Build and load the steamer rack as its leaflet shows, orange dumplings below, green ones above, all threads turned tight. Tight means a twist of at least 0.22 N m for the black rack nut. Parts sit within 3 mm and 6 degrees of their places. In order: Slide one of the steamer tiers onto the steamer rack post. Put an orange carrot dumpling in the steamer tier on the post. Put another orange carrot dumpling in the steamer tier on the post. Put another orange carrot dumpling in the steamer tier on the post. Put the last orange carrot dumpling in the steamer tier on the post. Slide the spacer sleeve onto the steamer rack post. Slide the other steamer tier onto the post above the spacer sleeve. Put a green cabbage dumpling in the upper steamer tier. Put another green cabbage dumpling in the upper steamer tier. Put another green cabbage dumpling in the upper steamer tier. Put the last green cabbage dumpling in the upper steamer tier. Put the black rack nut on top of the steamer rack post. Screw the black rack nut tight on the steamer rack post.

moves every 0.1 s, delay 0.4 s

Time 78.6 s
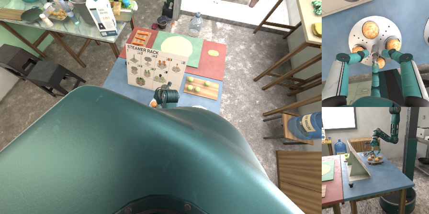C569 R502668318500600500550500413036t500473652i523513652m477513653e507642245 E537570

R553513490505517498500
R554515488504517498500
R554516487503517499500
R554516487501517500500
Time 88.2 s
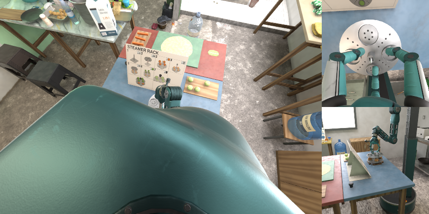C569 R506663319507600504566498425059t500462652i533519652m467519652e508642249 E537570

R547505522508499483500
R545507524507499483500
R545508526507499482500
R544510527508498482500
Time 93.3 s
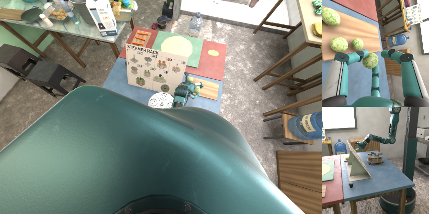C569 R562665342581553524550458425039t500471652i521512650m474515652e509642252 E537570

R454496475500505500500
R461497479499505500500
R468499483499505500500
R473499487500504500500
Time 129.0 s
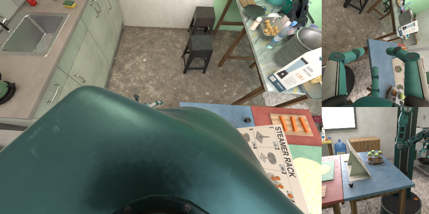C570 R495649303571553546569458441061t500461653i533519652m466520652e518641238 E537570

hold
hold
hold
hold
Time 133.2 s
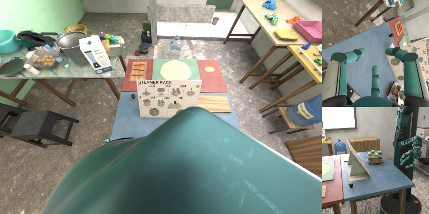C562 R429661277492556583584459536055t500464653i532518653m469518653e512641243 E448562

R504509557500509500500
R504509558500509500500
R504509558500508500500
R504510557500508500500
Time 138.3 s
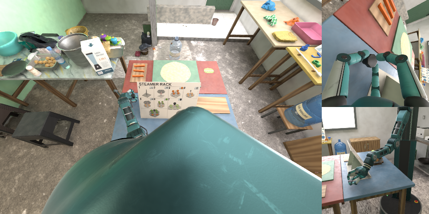C562 R441687379526557578591459500026t500474653i510506646m477514652e472634277 E448562

R500479500e500479500
R500479500e501479500
R500480500e501479500
R500482500e500479500
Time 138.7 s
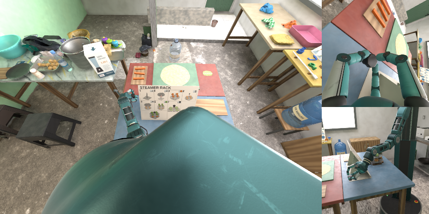C562 R441686379526557578591459500026t500474653i510506646m477514652e472634276 E448562

R500487500e500479501
R500494500e500488501
Re501497500
hold
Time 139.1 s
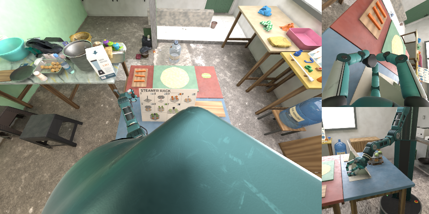C562 R441686379526557578591459500026t500474653i510506646m477514652e472634276 E448562

hold
R500499500
R500499498
R500499491t500511496i501501501m513493495
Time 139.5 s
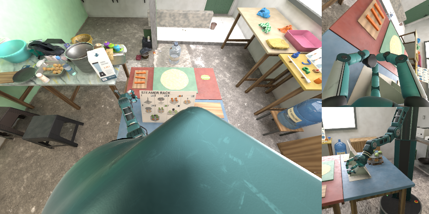C562 R441688379526557578591459500026t500474653i510506646m477514652e471633277 E448562

R500498481t500510496
R499494467i502501501m512493495
R500489456500501500500
R503482451500503500500i501501501m512494496
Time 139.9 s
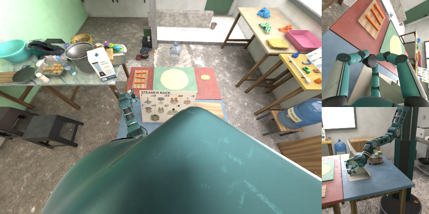C562 R441688379526557578591459500026t500474653i510506646m477514652e472634276 E448562

R509475454501504500500t500509497
R519472460500506500500
R529473466500508500500
R539478471500509500500
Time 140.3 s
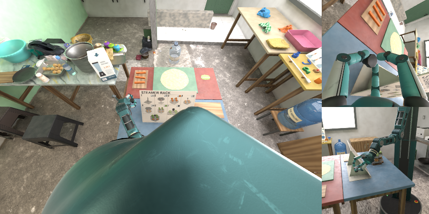C562 R441685364526558577591459500027t500474652i511507647m476514652e475639265 E448562

R545484474500510499500
R549489475500509499500
R550494476500509499500
R551498476500509500500
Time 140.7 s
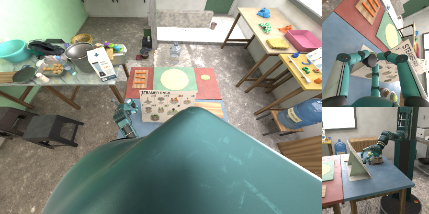C562 R448675349531558576591460493028t500474653i512507648m476514653e483643250 E448562

R551501477500508500500
R550503477501507499500
R549504476501507499500
R549505475500508499500
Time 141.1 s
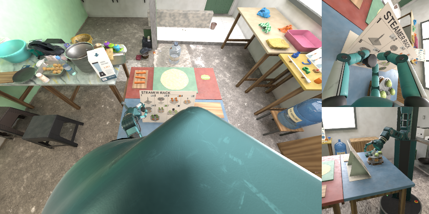C562 R471670337541558570589459481028t500474653i512507648m476514653e491644238 E448562

R549506475500507499500
R549507474500507499500
R549507473500507500500
R548507474500507500500
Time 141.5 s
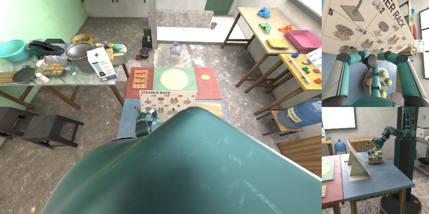C562 R492671327548558566587460472028t500474653i512507648m476514653e495642222 E448562

R547508474500507499500
R547510473500507499500
R547510472500506499500
R542509474500506499500
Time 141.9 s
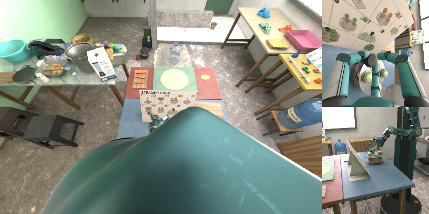C562 R512674316554558561584460463028t500474653i512507648m476514653e487639210 E448562

R535508478499505500500
R525507485499504500500
R515506491500503500500
R507504496
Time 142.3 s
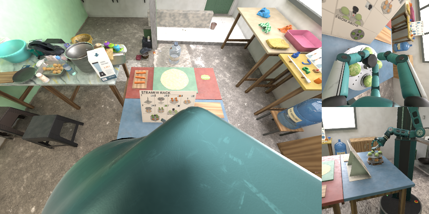C562 R532678305560557557580460456028t500474653i512507648m476514653e469637214 E448562

R503503498
R501502499499501499500
hold
hold
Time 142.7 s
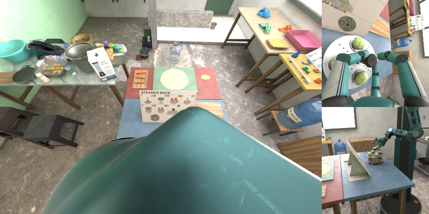C562 R541680299562557554578460453028t500474653i512507648m476514653e464638222 E448562

hold
hold
R500501500
R500504500
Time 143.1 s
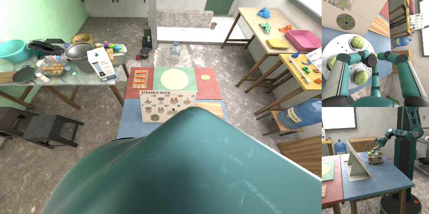C562 R542681299563557553577459452028t500474653i512507648m476514653e465638223 E448562

R500505500
R501506500
R501506500
R500506500m512495495
R500505500m512495495
R499506500m512495495
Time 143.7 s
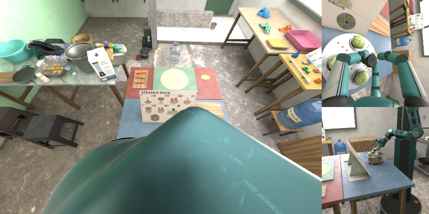C562 R542682299563557552577459452028t500474653i512507648m476514653e465638222 E448562

R500506500m512495496
R500505500m512495496
Rm512495496
Rm512495495
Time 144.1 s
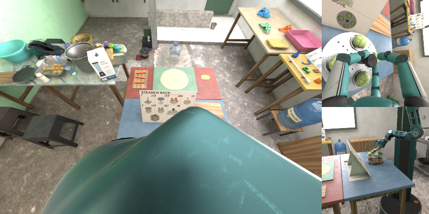C562 R542685299563557552577459452028t500474653i512507648m476514652e465638223 E448562

Rm512495495
Rm512495495
R499500500500501501500m512495496
R499501500500503501500m512495496
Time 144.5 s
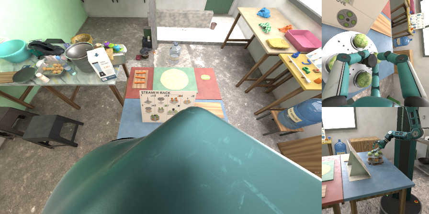C562 R542687298563557552577459452028t500474653i512507648m476514652e465639223 E448562

R498501500500506500500m512495496
R498501500500510500500m512495496
R499502501500513500500m512495496
R499502501500516500500m512495495
R498502501500519500500m512495496
R498502501500520501500m512495496
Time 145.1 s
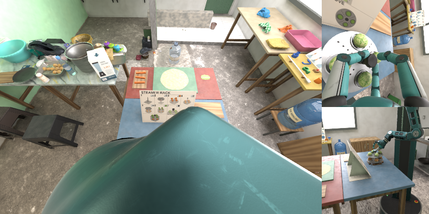C562 R542687298565557550575459449028t500474653i512507648m476514653e465638221 E448562

R499502501500519501500m512495496
R499501501501518500500m512495495
R498501502501517500500m512495496
R499501502500514500500m512495495
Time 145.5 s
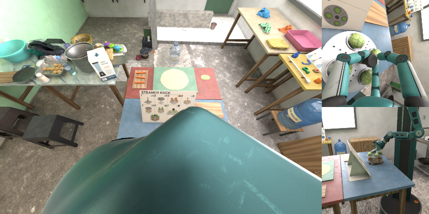C562 R542687299575557534562458434028t500474653i512507648m476514652e471638215 E448562

R499501501500510501500m513495495
R499501501501506500500m513495495
R499501501501504500500m513495496
Rm513495496
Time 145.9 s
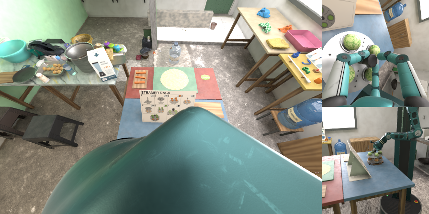C562 R542687298581557514543459420028t500474653i512507648m476514653e481640214 E448562

Rm513495495
Rm513495495
Rm513495495
R500500501500500500500m513495495 B500500500
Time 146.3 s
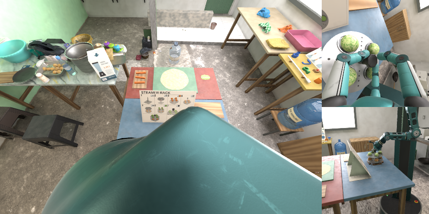C562 R542687298582557506535459416028t500474653i512507648m476514653e483640216 E448562

Rm513495495
Rm513495495
Rm513495495
R500500500500500500500m513495495
Rm513496495
Rm513496495
Rm513496495
Rt500507497m510496496
Rt500503499m504499499
R499501501t500499500m499500500
Rt500499500i501501500
Rt500498500i502501500m499501500
Rt500498500i503502500m498501500
Rt500495500i507504501m496502500
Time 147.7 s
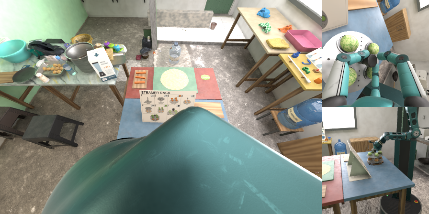C562 R542687298582557506535458416028t500474653i512507648m476514653e484641217 E448562

Rt500490500i515509503m491505499
Rt500492499i515509503
Rt500496500i511507503m497502500
hold
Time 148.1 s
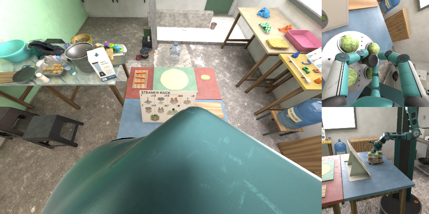C562 R542687298582557505535458416034t500471653i514508648m473515653e484641217 E448562

Ri503502501
hold
R500500500501500500500
hold
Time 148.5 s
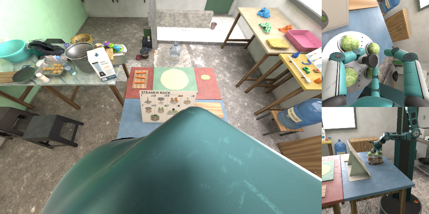C562 R542687298582557505535458416057t500462653i530517652m466519653e484641217 E448562

hold
R500500500500500501500
R500500500499500503500
R500500500498499506500
R501500500498498510500
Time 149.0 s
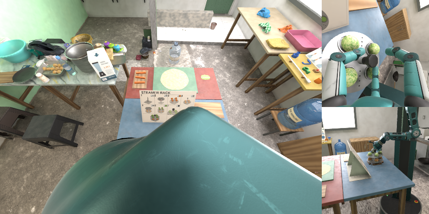C562 R542687298582557506535459415058t500463653i532518652m467519653e484640216 E448562

R501501500497497514500
R502501500497496516500
R502500501497496517500
R502500501497496518500
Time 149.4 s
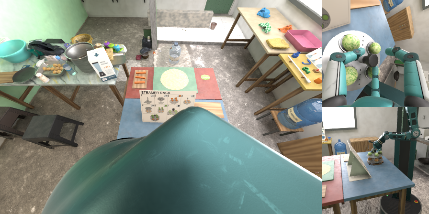C562 R542687298579561506537460416058t500463653i532518652m467519653e483641217 E448562

R501500500497496518500
R501500500497496518500
R501500500496496518500
R502501500496496518500
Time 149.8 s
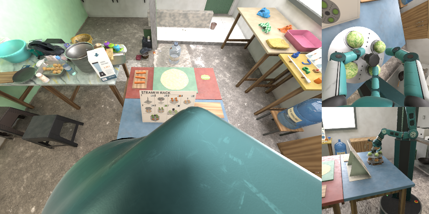C562 R542688298561579507551467421058t500463653i532518652m467519653e480642224 E448562

R502501500496496518500
R501500500496496518500
R501500500496496518500
R501500499497497516500
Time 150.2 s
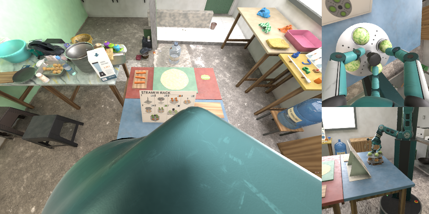C562 R542688298539592506563478426058t500463653i532518652m467519653e484644234 E448562

R501500499497497514500t500503500i498499500m503498500
R500500500498498510500t500506500i496498500m505497500
R501499500499499506500t500506500i496498500m505497500
R500499500499499503500t500501500i499499500m502499500
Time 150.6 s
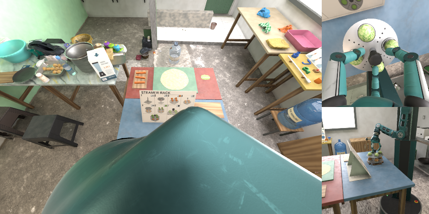C562 R541689298514599503571492430058t500463653i532518652m467519653e494644243 E448562

R500500500t500504498i495497498m506497498
R499501500500500501500t500501500i499499500m502499500
R500500500t500503499i498499499m503498499
Rt500505499i495497499m506497498
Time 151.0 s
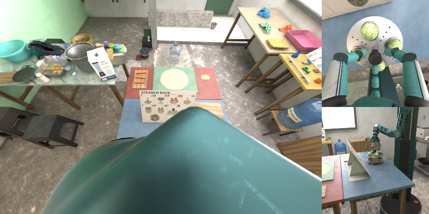C562 R541689298501600501574500432048t500468653i528516652m472516653e501643248 E448562

Rt500499500i500500501m499500500
Rt500498501
hold
Rt500501501i499499501m501500501
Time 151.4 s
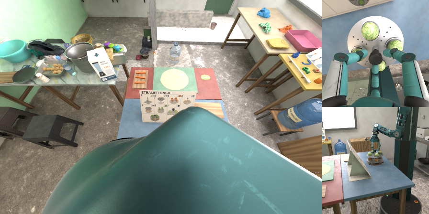C562 R541689298500600500574500433042t500471652i526515651m475514652e502643248 E448562

Rt500505500i496497500m503498500
R500501500500502500500t500505500i495497500m504498500
R500501500500516500500t500505500i495497500m504498500
R500501499500532500500t500502499i497498498m502499499
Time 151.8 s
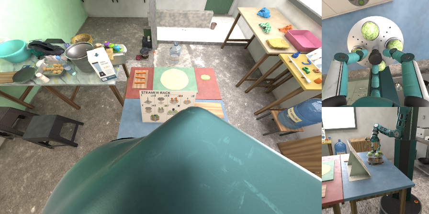C562 R541689298500600500574500433043t500470652i526515653m474515652e502643248 E448562

R499500499500544500500t500506498i491495496m508495497
R499500500500551500500t500509496i489494495m511494495
R499500500500554500500t500511495i487493494m513493494
R499499500500553499500t500511495i486492493m514492493
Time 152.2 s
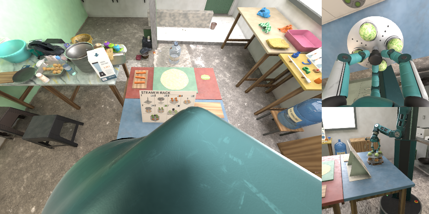C562 R541689298500600500563500422033t500476653i521512653m477513653e500643247 E448562

R499499500500550499500t500511495i485491492m514492493
R499499500500544499500t500509496i488493494m512493494
R499499500501527499500t500503499i495497498m505497498
R499499500500508499500t500499500i501500500m499500500
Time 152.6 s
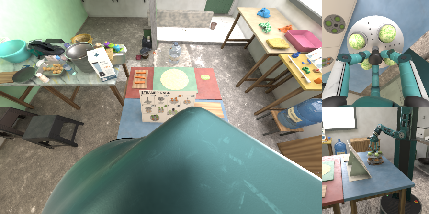C562 R541689298499600500505500400030t500477652i520511652m479512652e491644241 E448562

R499499500500486500500t500499500i501501500m499501500
R499500501500469500500t500499500i501501500m498501500
R500500500500456500500t500499500i501501500
R500500500500449500500
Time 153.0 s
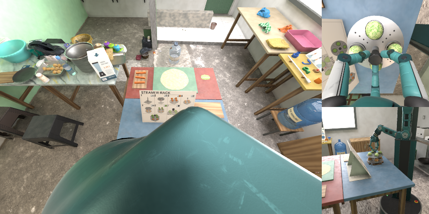C562 R541689298500600501447500415031t500476652i520512652m479512652e486644237 E448562

R501500500500446500500
R501500501500447500500
R501500501500450500500
R501500500500456501500t500501500i499499500m500500501
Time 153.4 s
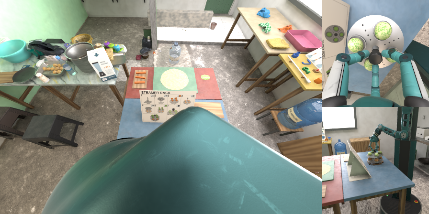C562 R541689298500600500492500400035t500474652i523513652m477513652e489644239 E448562

R501500500500473501500t500503500i497498500m503498500
R500500500500492500500m503498500
R500500500499514500500t500504499i494497498m506497498
R500500499499532500500t500510496i487492494m514492494
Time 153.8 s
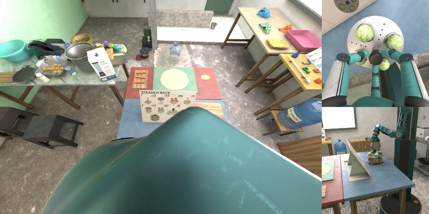C562 R541689298501600500562500421036t500474652i523513652m477513652e497644245 E448562

R500500499500545500500t500511495i485492493m515491493
R499500500500551500500i487493494m513492494
R499499500500554500500i487492493m514492493
R499499499500554500500t500511496i486492493
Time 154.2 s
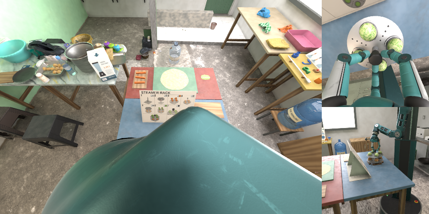C562 R541689298500600500563500422031t500476652i520512652m478513652e500643247 E448562

R499499500500550499500t500511495i485491492m515491492
R499499500500544499500t500509496i488493494m512493494
R499499500501528499500t500503499i495497498m505497498
R499499500501509499500t500499500i501500500m499500500
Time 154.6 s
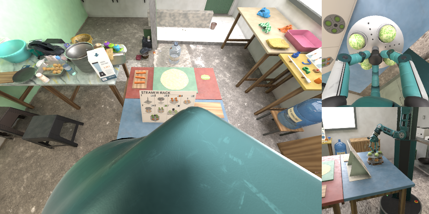C562 R541689298499600499495499400030t500477652i520511652m479512652e491644241 E448562

R499499500500487499500t500499500m499501500
R499500500500469500500t500498500i501501500m499501500
R500500500500456500500i501501500m498501500
R500500501500449500500
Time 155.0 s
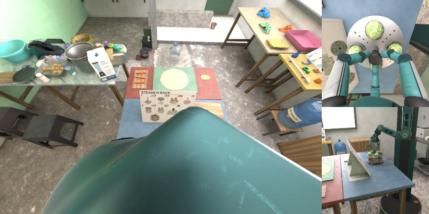C562 R541689298499600500447500415031t500476652i520512652m479512652e487644237 E448562

R501500501500446500500
R501500500500446500500
R501500500500450501500
R501500500500457501500t500501500i498499500m501499500
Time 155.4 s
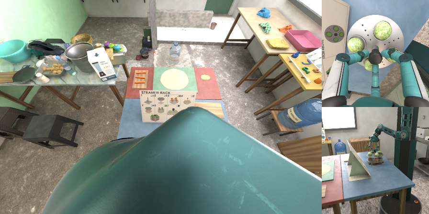C562 R541689298500600500492500400035t500474652i523513652m477513652e489644239 E448562

R501500500500473501500t500503500i497498500m504498500
R500500500500491500500
R500500500499514500500t500503499i494497498m505497498
R499500500499532500500t500508496i488493494m511493494
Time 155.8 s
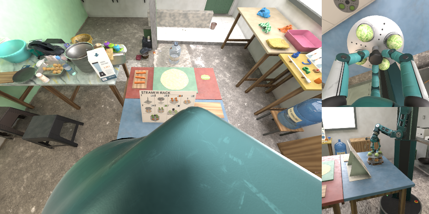C562 R541689298500600500555500417036t500474652i523513652m476514652e498644245 E448562

R500500500500545500500t500511495i485491492m514492492
R499500500500551500500t500510496i486492493m513492494
R499499500500554499500t500511496i484491492m515491493
R499499500500553499500t500513494i482489490m518490491
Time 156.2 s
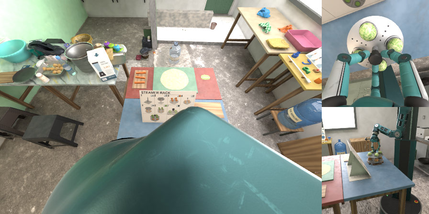C562 R541689298500600500563500422031t500476652i521512652m479512652e500643247 E448562

R499499500501550499500t500514494i481489490
R499499500501544499500t500511495i484491492m515492493
R499499500501528499500t500504499i494496498m506497498
R500499500500509499500t500499500i501500500m499500500
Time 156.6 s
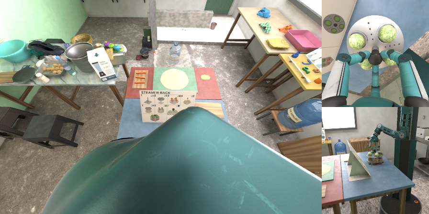C562 R541689298499600499505499400029t500477651i520511652m479512651e491644241 E448562

R500499500500487500500t500499500m499501500
R499500500499469500500t500498500i501501500m499501500
R500500500500456500500
R500500501500449500500
